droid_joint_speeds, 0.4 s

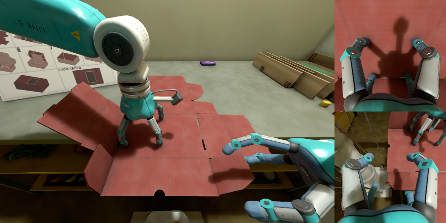R joints 11 66 -54 136 -103 34 -89, 214 -128 62, 1 82 -57, 71 -40 -57, 94, tips 0 -53 123, 53 0 123, 0 54 123, -53 0 123. L joints 74 29 -91 103 -108 72 -43, 360 65 14, 0 0 -100, -71 -71 0, 112, tips 0 63 123, 63 0 123, 0 -63 123, -63 0 123. Torso joints 471. Base. Head 0 43. Camera 158 0 270, 73 0 -68, 0 -100 0

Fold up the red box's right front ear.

[0.16, -0.70, -0.07, 0.03, -0.82, 0.50, 0.81, 0.27, 0.000, 0.000, 0.000, 0.000, 0.000, 0.000, 0.000, -0.003, 0.000, 0.000, 0.000, 0.000, 0.00, 0.00, 0.00, 0.00, 0.00, 0.00, 0.00, 0.11, 0.000, 0.000, 0.000, 0.000, 0.000, 0.000, 0.000, 0.000, 0.003, 0.000, 0.000, 0.000, 0.000, 0.000, 0.000, 0.000, 0.00, 0.00]
